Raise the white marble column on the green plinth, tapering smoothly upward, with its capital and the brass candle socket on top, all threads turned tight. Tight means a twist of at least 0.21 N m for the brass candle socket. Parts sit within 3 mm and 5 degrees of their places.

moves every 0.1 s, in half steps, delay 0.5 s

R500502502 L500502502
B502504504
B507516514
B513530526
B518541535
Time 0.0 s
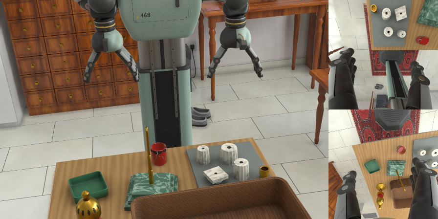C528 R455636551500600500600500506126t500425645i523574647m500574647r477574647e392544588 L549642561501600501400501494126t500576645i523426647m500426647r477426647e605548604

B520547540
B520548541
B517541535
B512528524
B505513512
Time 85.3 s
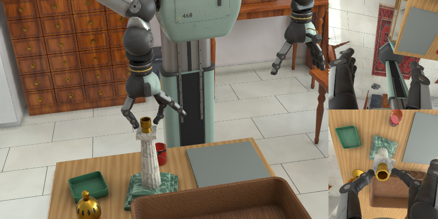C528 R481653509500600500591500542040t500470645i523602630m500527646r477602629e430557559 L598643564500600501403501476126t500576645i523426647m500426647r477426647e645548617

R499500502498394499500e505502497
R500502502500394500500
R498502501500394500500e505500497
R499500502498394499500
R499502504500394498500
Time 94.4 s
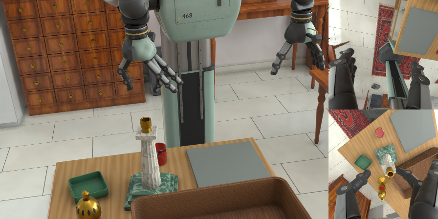C528 R480633524501600500595499468059t500461645i523603629m500538647r477601630e422548570 L598642564500600501403501476126t500576645i523426647m500426647r477426647e645548617

done
